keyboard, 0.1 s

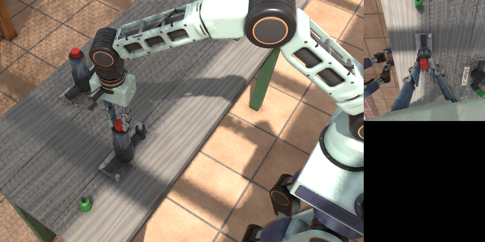R -139 893 615, 0 100 0, -93 0 36, 26. Base. Camera 1882, 3 82 57, 100 -4 0

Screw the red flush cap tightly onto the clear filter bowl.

> e13 x5
